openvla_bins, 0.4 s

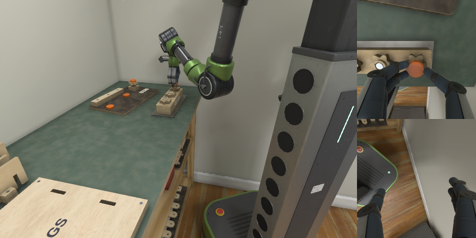R 546 0 1016, 0 63 78, 40 -71 58, 126, tips 0 -75 146, 12 74 147, -12 74 147. L -19 -196 1073, 0 89 45, 33 -43 84, 28, tips 0 22 145, 12 -23 147, -12 -23 146. Base. Camera 1241, 0 -89 -47

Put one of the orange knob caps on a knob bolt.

128 128 128 128 128 128 255 128 128 128 128 128 128 128 128 128 128 134 132 128 128 128 28 128 128 128 128 128 128 128 128 128 128 128 128
